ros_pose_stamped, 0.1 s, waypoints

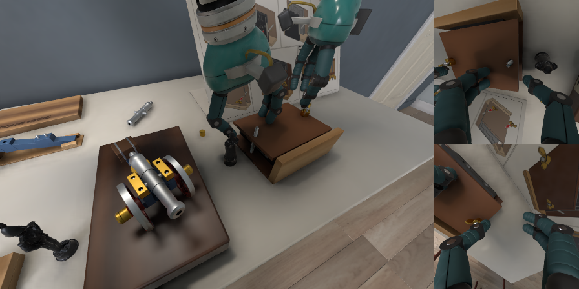R 534 -73 73, -1 0 -100, 100 5 0, 55, tips 0 -36 145, 12 36 146, -12 36 146. L 422 25 52, 19 -25 -95, -57 76 -32, 56, tips 0 37 146, 12 -36 146, -12 -36 147. Base. Head 15 45. Camera 185 21 225, 68 18 -71, 26 -97 0
right_pose: {position: {x: 0.5343, y: -0.0729, z: 0.0729}, orientation: {x: -0.688, y: -0.726, z: 0.001, w: 0.003}}
right_gripper: {position: 0.0549}
right_thumb: {thumb_x: 0.0000, thumb_y: -0.0363, thumb_z: 0.1450}
right_index: {index_x: 0.0115, index_y: 0.0355, index_z: 0.1464}
right_middle: {middle_x: -0.0115, middle_y: 0.0359, middle_z: 0.1464}
left_pose: {position: {x: 0.4223, y: 0.0251, z: 0.0518}, orientation: {x: -0.314, y: 0.936, z: -0.152, w: 0.051}}
left_gripper: {position: 0.0557}
left_thumb: {thumb_x: 0.0000, thumb_y: 0.0367, thumb_z: 0.1457}
left_index: {index_x: 0.0115, index_y: -0.0361, index_z: 0.1464}
left_middle: {middle_x: -0.0115, middle_y: -0.0362, middle_z: 0.1466}
base: {forward: 0.0000, left: 0.0000, turn_left: 0.000}
head: {pan: 0.263, tilt: 0.787}

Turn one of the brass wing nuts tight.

right_pose: {position: {x: 0.5354, y: -0.0731, z: 0.0990}, orientation: {x: -0.686, y: -0.727, z: -0.001, w: 0.007}}
right_gripper: {position: 0.0555}
right_thumb: {thumb_x: 0.0000, thumb_y: -0.0371, thumb_z: 0.1451}
right_index: {index_x: 0.0115, index_y: 0.0362, index_z: 0.1463}
right_middle: {middle_x: -0.0115, middle_y: 0.0362, middle_z: 0.1464}
left_pose: {position: {x: 0.4211, y: 0.0307, z: 0.0827}, orientation: {x: -0.316, y: 0.939, z: -0.127, w: 0.039}}
left_gripper: {position: 0.0303}
left_thumb: {thumb_x: 0.0000, thumb_y: 0.0234, thumb_z: 0.1454}
left_index: {index_x: 0.0115, index_y: -0.0241, index_z: 0.1467}
left_middle: {middle_x: -0.0115, middle_y: -0.0242, middle_z: 0.1468}
base: {forward: -0.0003, left: 0.0003, turn_left: 0.001}
head: {pan: 0.265, tilt: 0.785}
